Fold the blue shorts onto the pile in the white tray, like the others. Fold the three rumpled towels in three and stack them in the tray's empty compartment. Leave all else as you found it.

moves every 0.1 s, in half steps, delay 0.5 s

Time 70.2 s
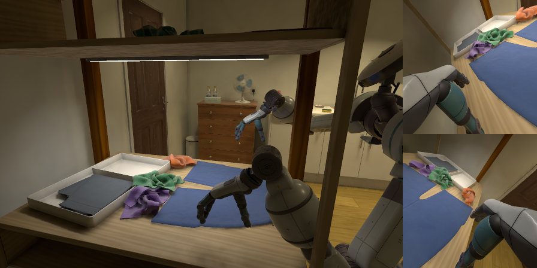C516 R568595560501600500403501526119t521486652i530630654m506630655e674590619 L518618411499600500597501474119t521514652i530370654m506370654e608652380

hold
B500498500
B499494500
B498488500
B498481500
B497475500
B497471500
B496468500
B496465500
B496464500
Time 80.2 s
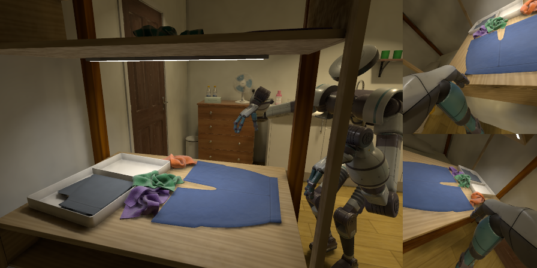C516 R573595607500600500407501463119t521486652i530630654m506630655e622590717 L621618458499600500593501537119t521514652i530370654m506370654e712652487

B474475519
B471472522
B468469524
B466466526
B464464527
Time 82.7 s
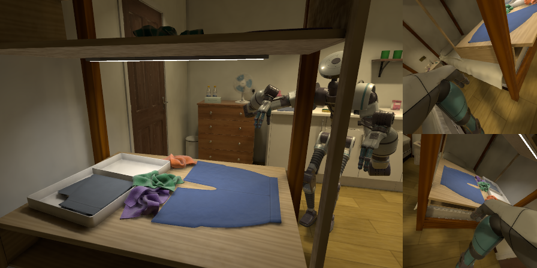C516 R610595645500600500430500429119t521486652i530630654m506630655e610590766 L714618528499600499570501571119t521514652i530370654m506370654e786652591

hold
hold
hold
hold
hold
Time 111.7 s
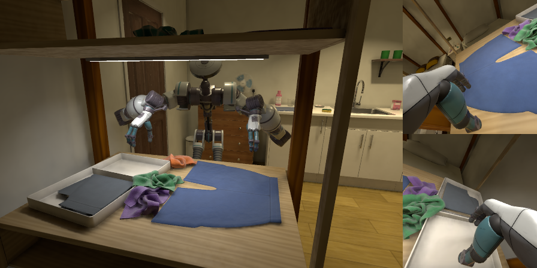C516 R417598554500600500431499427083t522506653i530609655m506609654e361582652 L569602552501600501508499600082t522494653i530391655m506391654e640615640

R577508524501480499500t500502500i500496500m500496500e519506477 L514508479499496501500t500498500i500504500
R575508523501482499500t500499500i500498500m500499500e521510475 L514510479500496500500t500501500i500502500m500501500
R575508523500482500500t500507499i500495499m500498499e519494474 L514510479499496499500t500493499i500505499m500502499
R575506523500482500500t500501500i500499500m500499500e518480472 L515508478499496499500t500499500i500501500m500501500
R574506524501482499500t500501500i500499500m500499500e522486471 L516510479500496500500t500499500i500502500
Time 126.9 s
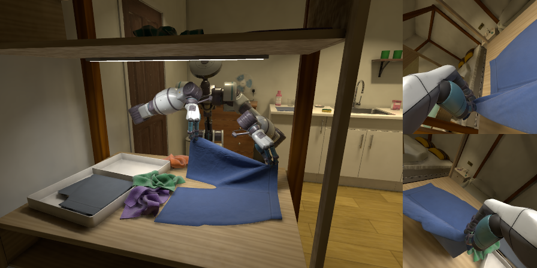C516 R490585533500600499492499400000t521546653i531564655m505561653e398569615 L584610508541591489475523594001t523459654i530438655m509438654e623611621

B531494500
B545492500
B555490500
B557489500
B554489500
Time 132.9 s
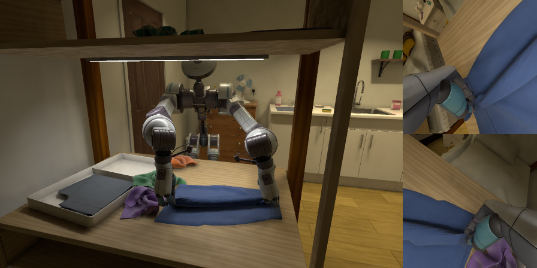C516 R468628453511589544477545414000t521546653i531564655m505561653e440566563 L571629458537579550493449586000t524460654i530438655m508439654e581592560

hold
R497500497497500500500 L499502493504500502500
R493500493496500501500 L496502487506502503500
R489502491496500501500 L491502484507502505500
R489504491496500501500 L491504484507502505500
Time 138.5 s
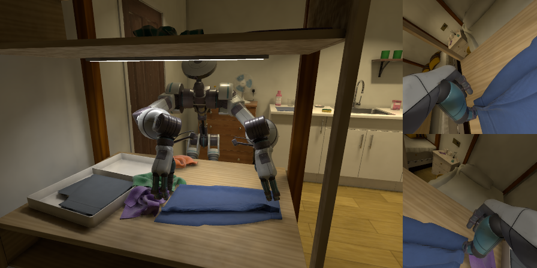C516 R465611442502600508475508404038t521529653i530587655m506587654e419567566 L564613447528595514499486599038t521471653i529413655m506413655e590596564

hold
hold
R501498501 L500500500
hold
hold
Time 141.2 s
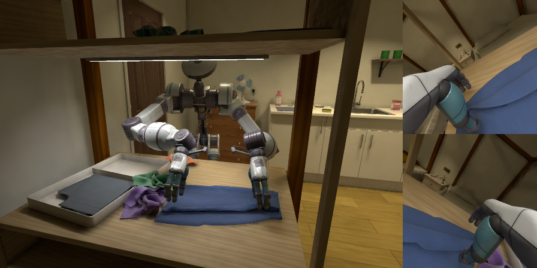C516 R474625456492595470476469408084t521506653i530610655m506610654e399584576 L556626452507598484501516599084t521495653i530390655m506390655e600619583

hold
hold
hold
hold
R500502500
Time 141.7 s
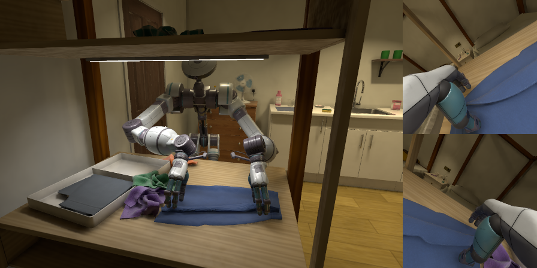C516 R474630456492595470476469408084t521506653i530610655m506610654e400588577 L556631452507598484501516599084t521495653i530390655m506390655e600621584

L500502500
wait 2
R500502500 L500502500
hold
R500502500 L500502500
hold
R499502499 L500502500
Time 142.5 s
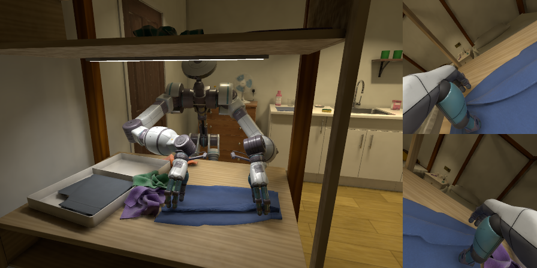C516 R474631456492595470476469408084t521506653i530610655m506610654e400588577 L556631452507598484501516599084t521495653i530390655m506390655e600621584

hold
R500502500 L500502500
hold
hold
hold
R498502489 L493502490
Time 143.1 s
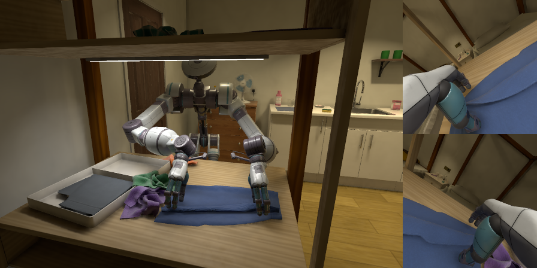C516 R474631456492595470476469408084t521506653i530610655m506610654e400588577 L556632452507598484501516599084t521495653i530390655m506390655e600621584

R497504479 L490504480500500503500
R497506473 L487506474
R497506473 L490506477
R497502476 L487504477
R497500476 L485500478t501499500
R495500474 L484500477
R495502474 L485502478
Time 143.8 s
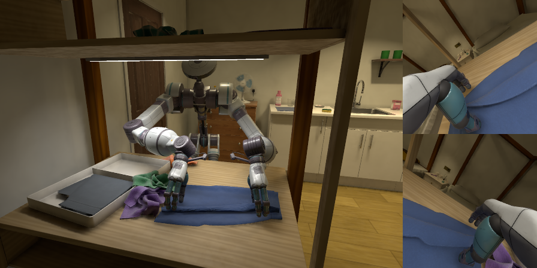C516 R473632454492595470476469408084t521506653i530610655m506610654e401588576 L555632450506598484501516599084t521495653i530390655m506390655e598621583

R497500473e514490492 L487502477
R497500473 L484500477
R495498474 L484500477t501498500
R497500476 L484502477
R497500476 L484500477
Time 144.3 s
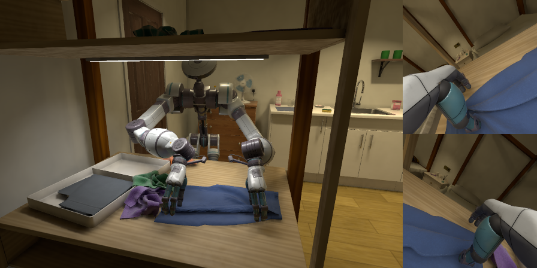C516 R472633447492595471476470408084t521506653i530610655m506610654e406588574 L552633444506599484501516599085t521495653i530390655m506390655e593619579

R495500474 L485502478
R495500474 L485502478t501499500
R497500473 L484500477
R497502473 L484500477
R495500474 L487502477
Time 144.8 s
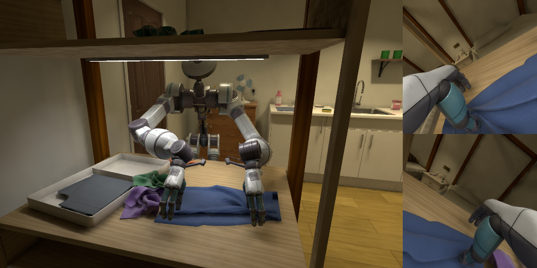C516 R471632440492595471476470408084t521505653i530610655m506610654e410586572 L548633438506599484501516599084t521495653i530390655m506390655e587616574

R497500476 L485502478
R497500476e522488491 L484500477
R495502474e522486491 L484502477
R497500473 L484500477
R497500473t501501500 L484502477t501498501
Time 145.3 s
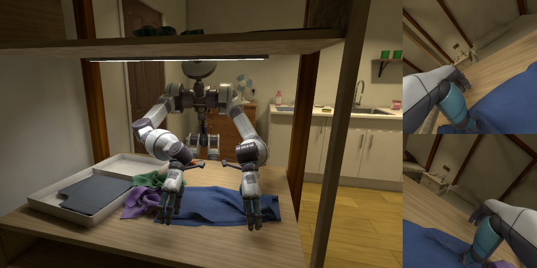C516 R470633433492595471476470408084t521505653i530610655m506610654e417584570 L543633432506599484501516599084t521494653i530390655m506390655e580613570

R496500472 L484500477
R497502473 L484500477
R497500476 L485502478t502498500
R498500486
Rt500501501 L497502494
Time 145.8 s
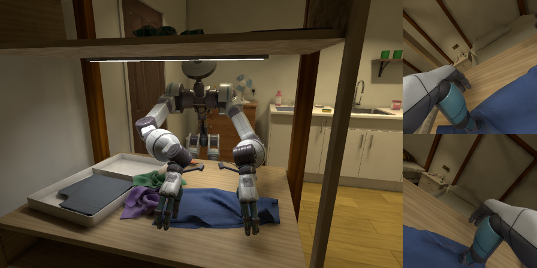C516 R469633426492595471476470408085t521505653i530610655m506610654e424581568 L539633426506599484501516599084t521495653i530390655m506390655e574609565

Lt501499500
Lt501499500
hold
hold
R500502497
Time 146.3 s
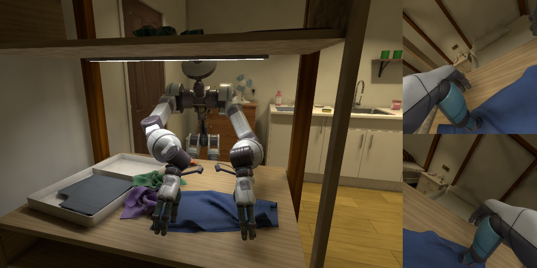C516 R468633421492595471476470408084t522505653i530610655m506610654e430580566 L536633421506599484500516599083t522494653i530390655m506390655e569605563

R500504497
Rt500501499
hold
Lt500499500
hold
R497496497 L500494500
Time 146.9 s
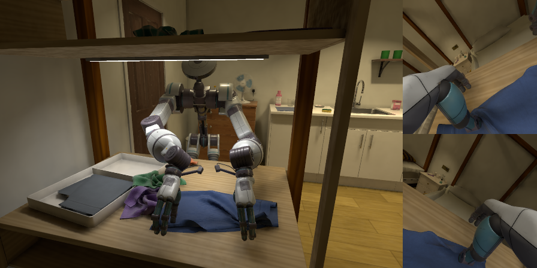C516 R468632421492595470476469408084t522505654i530610655m506610654e430580566 L536633421506599484501516599084t522494653i530390655m506390655e569605563

R495484491 L500480500
R492474488t499501500 L500468500
R493470490499500501500 L501464501
R493470495 L503466506501502499500t500501500
R491468505503498500500 L505464512t500501500
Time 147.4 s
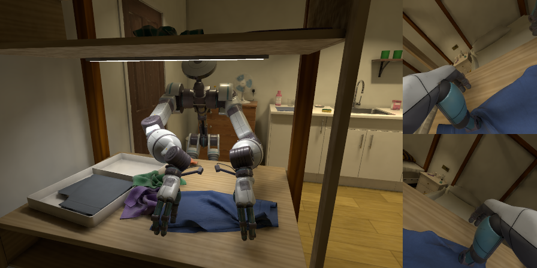C516 R468633421492595470476469408084t522505653i530610655m506610654e431580566 L536633421506599484500516599084t521494653i530390655m506390655e569605563

R492464524507496499500t501500501 L509462519503502500500e524492502
R491458546509494498500t501500500 L516462532506502503500
R489456562511492498500e415486513 L518460540508502503500
R489456567514492498500 L518462543508504503500
R493454566516492496500 L517462542507504502500
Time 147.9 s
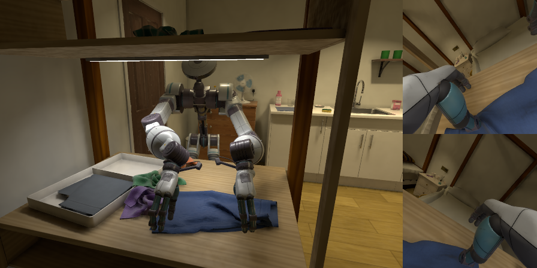C516 R466625419492595471476470408084t521506653i530610655m506610654e430576566 L537624422506599484502516599084t521494653i530390655m506390655e571603562

R493458566516492496500 L518466540508504503500
R493458566516492496500 L521464540508504503500
R492458568517492498500e448478515 L519462542508504503500
R492456568517492498500 L519462542508502503500
R490454566517492498500 L518462540510502502500
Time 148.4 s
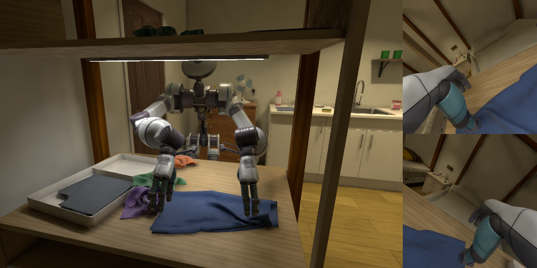C516 R464615433495597478481478404084t522506653i530610655m506610654e414574568 L540615431504599488504511599084t521494653i530390655m506390655e578603564

R492456565516492496500 L518462540510504502500
R492456565516492496500 L518462540508504503500
R494468552513494499500 L516470532508502503500
R497482527
L503496503
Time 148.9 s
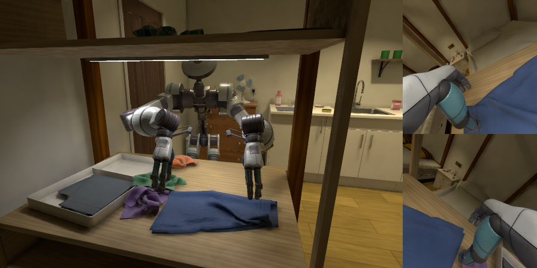C516 R463604450498599490488490401084t522506653i530610655m506610654e399570573 L545605442502600494506506600084t521494653i530390655m506390655e585603566

hold
hold
L500500500
hold
R501498501
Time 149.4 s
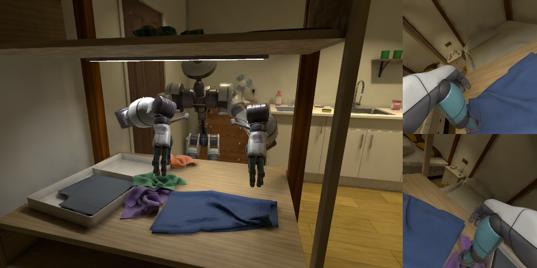C516 R461596463499600499492499400084t522506653i530610655m506610654e391567576 L548598450500600500508500600084t521494653i530390655m506390655e590602567

R501498501
Re497492500
hold
hold
hold
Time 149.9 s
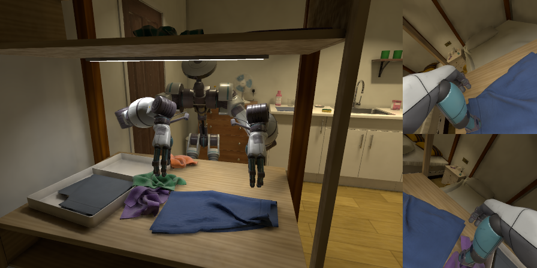C516 R461596463499600499492499400084t522506653i530610655m506610654e391567576 L548599450500600500508500600084t521494653i530390655m506390655e590602567

R499500501 L497500500500502500500 B500499501
R494500503 L493500498 B501498503
R490500504500502500500 L489500497500502500500 B501497505
R486500505501504499500 L486500497500502500500 B501496506
R484500506501504499500 L483502496500504500500 B502494508
R481500509500504500500 L479500498500504500500 B503493510
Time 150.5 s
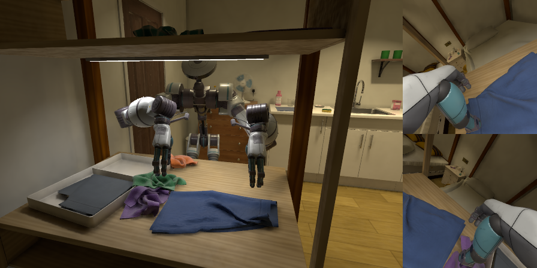C516 R461596463499600499492499400084t522506653i530610655m506610654e391566576 L548599450500600500508500600084t521494653i530390655m506390655e590602567

R477502510500506500500 L475500496500504500500 B503492512
R473502512500506500500 L471502495500506500500 B503491513
R471500513500506500500 L469500493500506500500 B504489515
R470500514500506500500 L468498494500506500500 B504488516
R467502514500506500500 L462500494500508500500 B505487518
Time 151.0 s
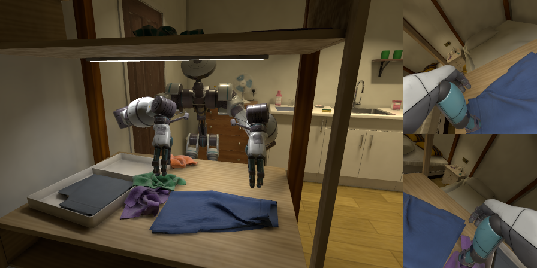C516 R461596463500600500492500400084t522506653i530610655m506610654e389567575 L548599450500600500509500600084t521494653i530390655m506390655e589601567

R465502516500508500500e473496514 L459502494500508500500 B505487519
R461500517501508501500 L459500491499508501500 B505486520
R462498518501508501500 L459500491499508501500 B505485521
R461500520500508500500 L456500494500510500500 B506485522
R458500519500510500500 L452498492500510500500 B506485522
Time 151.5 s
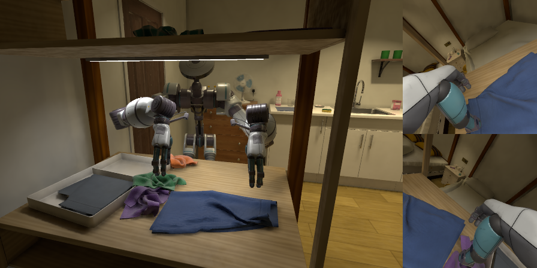C516 R461596463500600499492499400084t522506653i530610655m506610654e383568570 L548599450500600500509500600084t521494653i530390655m506390655e585600569

R457502518501510499500 L454500491500508500500 B506484522
R458500519501510499500 L452502492500508500500 B506483523
R457500521500510500500 L452500492500510500500 B506483524
R457500521501510501500e465496518 L452500492500510500500e484492488 B506484523
R460502521501508501500e467496517 L452500492500510500500 B506484523
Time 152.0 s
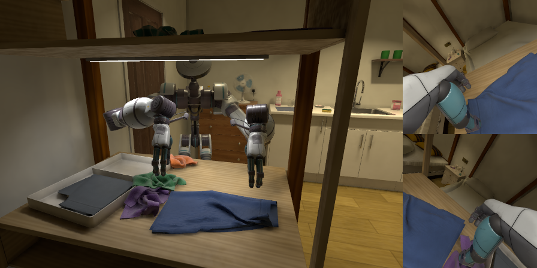C516 R461596463500600499492499400084t522506653i530610655m506610654e378568564 L548599450500600500509500600084t521494653i530390655m506390655e582600571

R461500520500508500500e467496517 L455500492500508500500 B506484523
R458500519500508500500 L455500492500508500500 B506484523
R458500519501510501500 L455502492500510500500 B506485522
R461500517501510501500 L455500492499510501500 B506485521
R467500517500508500500 L461500493499508501500 B505486520
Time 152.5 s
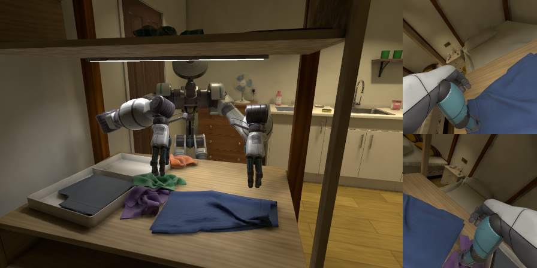C516 R460596463500600499491499400084t522506653i530610655m506610654e372569557 L547599450500600500509500600084t521494653i530390655m506390655e577598572

R465500516500506500500 L463500493500506500500 B505487519
R467500517500506500500 L463498496500506500500 B505488518
R470500514501508499500 L466498496500506500500 B504488516
R474500513503506500500 L471502495500506500500 B504489515
R475500512501506501500 L473500495500506500500 B503490514
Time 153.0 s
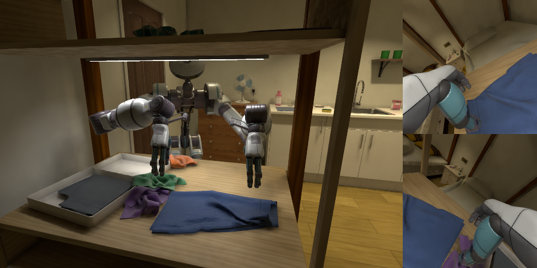C516 R460596463500600499491499400084t522506653i530610655m506610654e366569549 L546599449500600500509500600084t521494653i530390655m506390655e573597573

R477500510 L476500495500506500500 B503492512
R483500511500504500500 L480500496 B503493510
R486498508500504500500 L482500498500504500500 B502494508
R488500505 L487500498 B502495507
R491500502500502500500 L490500498 B501496505
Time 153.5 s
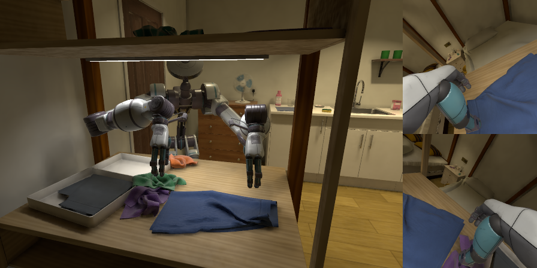C516 R459596463500600500491500400084t522506653i530610655m506610654e362569542 L546599449500600500509500600084t521494653i530390655m506390655e570597574

R496500501 B501498503
R499500501 L497502500
hold
hold
hold
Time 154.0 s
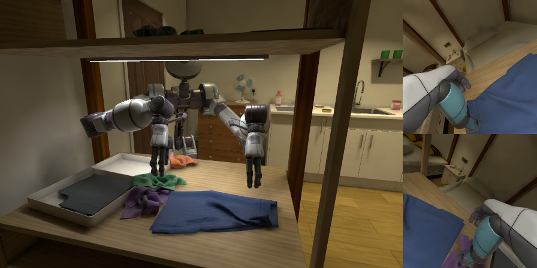C516 R459596463500600499492499400084t522506653i530610655m506610654e360569538 L546599449500600500509500600084t521494653i530390655m506390655e568597574

hold
hold
Le521484505
Le541468509
L503498500e549460512
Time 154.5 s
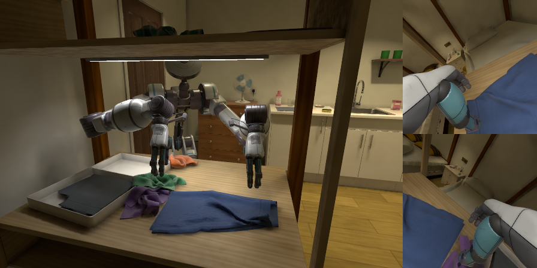C516 R459596463500600499492499400084t522506653i530610655m506610654e360569538 L546599449500600500509500600084t521494653i530390655m506390655e568597574

Le548458510
Le545456510
L501498499e541454512
Le536452510
Le529458508
hold
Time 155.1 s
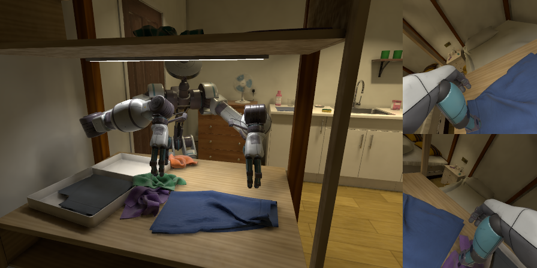C516 R459596463500600499492499400084t522506653i530610655m506610654e360570538 L546599449501600500509500600084t521494653i530390655m506390655e576589576

hold
hold
hold
hold
R512504484500486500500t500504500i500498500m500498500 L494504520500490500500t500498500i500501500m500502500
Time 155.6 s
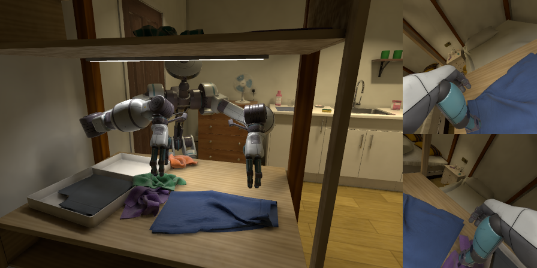C516 R459596463500600499492499400084t522506653i530610655m506610654e360569538 L546599449501600500509500600084t521494653i530390655m506390655e584580578

R524508467500474500500t500508500i500495500m500494500 L487508536500482500500t500494500i500505500m500506500
R530512459500468500500t500510500i500491500m500491500 L484512545500478500500t500491500i500508500m500509500
R531512457500466500500t500511500i500490500m500489500 L485510543500478500500t500489500i500510500m500511500
R530512459499466499500t500511500i500489500m500489500 L485510543500478500500t500489500i500510500m500511500e519514521
R530512459499466499500t500499500i499500500m501500500 L484510545500478500500t500490500i500510500m500505500e516512518
R530510459499466499500t500507499i500495499m500498499 L484508545501478499500t500498500i500505500m500505500e512514516
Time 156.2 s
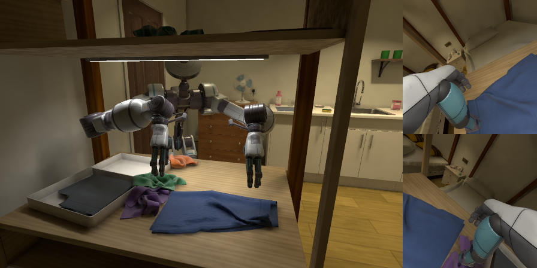C516 R460596461500600499495499400083t522507653i530610655m506610655e361570538 L546599450500600500506500600083t521494653i530390655m506390655e585580579

R530510459499466499500t500499500i500498500m500498500 L484512545503478500500t500498500i500504500e509514513
R530512459499466499500t500503500i500495500m500495500 L483512543503478500500t500501500m500501500
R529512457499468499500t500502500i500497500m500496500 L484510542501478501500t500494499i500506499m500502499
R530510459499468499500t500511499i500493499e536498486 L484508545500478500500t500499500i500500499m500501500
R530510459500466500500t500499500i500499500m500499500e542498486 L485510543501478499500t500499500i500501500m500501500
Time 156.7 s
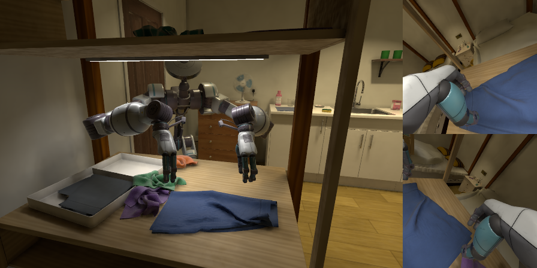C516 R469599450500600500528500404058t522519653i530598655m506598655e367571535 L541602463500600499484501599052t522478653i530406655m506405655e591586586

R535514465500466500500t500499500i500499500e544498486 L479514533503478500500i500497500
R539522472499468499500t500497501i500502501m500499500e547506486 L471518521503478500500
R543528479499468499500 L461524508501480499500i500499500
R547532486499468499500i500501500 L455526495501480499500t500499500
R550534489500468500500 L454530491501478499500
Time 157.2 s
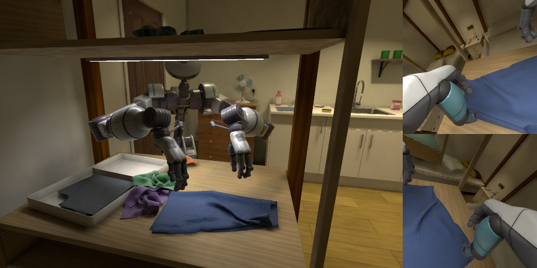C516 R476602440500600500552500415046t522525652i530591654m506593654e375572532 L538604474500600499466501594046t522476653i530411654m506408654e593589588

R550534489500466500500 L454528491500478500500
R550532489500466500500 L452528492500478500500e454510471
R549532491499468499500 L455528492500478500500
R547534492499470499500 L458530493500480500500
R541540492499474501500 L462536494501482499500
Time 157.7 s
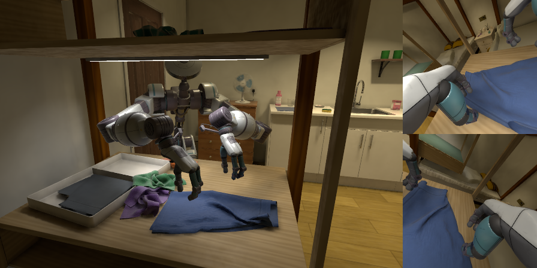C516 R487608433500600500576500435047t522524653i530592655m506592654e388573528 L530610479500600500448500586048t521476653i530408654m506408654e587593585

R526552495499484501500 L478550496
R509558498 L490558498
R499544499 L499542501
L499514501499500501500
hold
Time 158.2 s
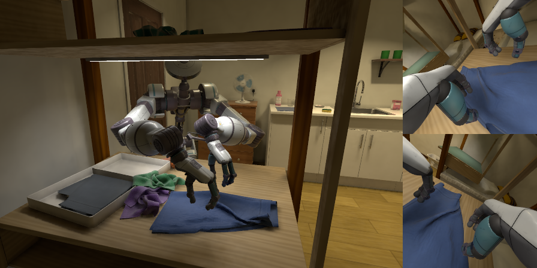C516 R500618431500600501593500462047t522524653i530592654m506592654e410576526 L517618476500600500431500572047t522476653i530408654m506408654e572598577

hold
R501510504500498500500 L500510500499500499500e504498502
R501522507500496497500 L500520500
R501528510500496497500e487512504 L501524501497500497500
R501526510500496497500 L501522501497500497500
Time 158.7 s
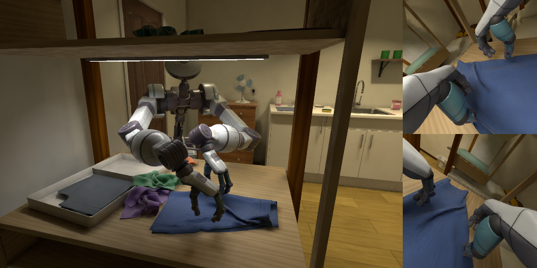C516 R503627430500600500594500466047t522524653i530592654m506592654e413580527 L515627476500600500429500570047t522476653i530408654m506408654e571602578

R501522510499494499500 L501522501497500497500
R502522511499494499500 L501520501
R501514507 L503514500499500499500
hold
L500500500
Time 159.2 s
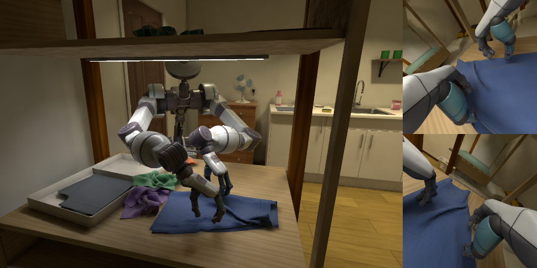C516 R503631432501600500595499469047t522524653i530592654m506592654e411582527 L515631476501600498429502570047t522476653i530408654m506408654e571603579

hold
hold
hold
R501502499
Lt499500500
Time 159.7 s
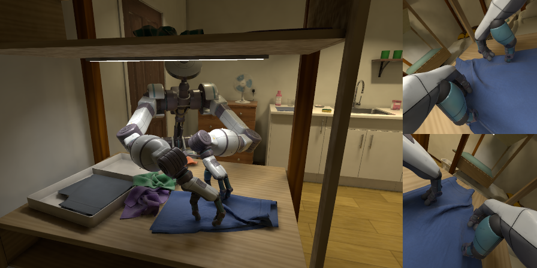C516 R503635433502600499596498471047t522524653i530592654m506592654e410584528 L515634476503600497429504570047t522476653i530408654m506408654e571604580

R501502499
hold
hold
hold
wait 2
Lt500501500
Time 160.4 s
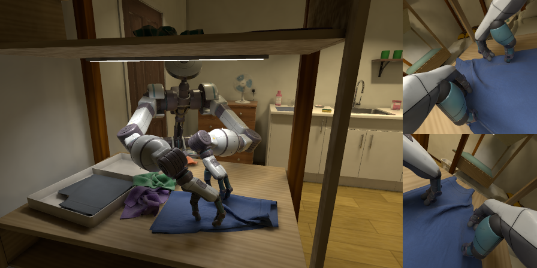C516 R503635433502600499596498471047t522524653i530592654m506592654e411584528 L515634476503600497429504570047t521476653i530408654m506408654e571604580

R500504500 L500504500
R500506500 L500506500
R500508500 L500508500
R500508500 L500508500
R500510500 L500508500
R500508500 L500508500
R500510500
hold
R500510497
R500510497t500499500 L501508499t500500501
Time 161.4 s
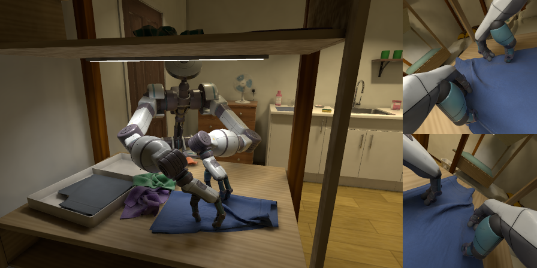C516 R503637433502600499596498471047t522524653i530592654m506592654e411585528 L515635476503600497429504570047t521476653i530408654m506408654e571605580

L501510499
hold
hold
Rt500502500i500498500m500499500 Lt500497500i500502500m500502500
Rt500505500i500496500m500496500 Lt500494499i500505500m500505500
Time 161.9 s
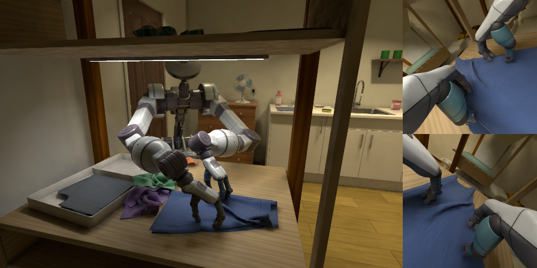C516 R503637433502600499596498471047t521524653i530592654m506592654e411585528 L515635476502600497429504570047t521476653i530408654m506408654e571605581

R499510499i500496500m500496500
Ri500496500m500496500 L501510499t500494500i500505500m500505500
R500512497t500504500i500495500m500496500 L501508499i500505500m500505500
R500512497t500505500m500496500 Lt500495500m500505500
Ri500495500m500496500 L501510499t500494500i500505500m500506500
Rt500505500i500495500m500495500 Lt500493499i500505500m500506499
Rt500506500i500495500m500495500 Li500505500m500506499
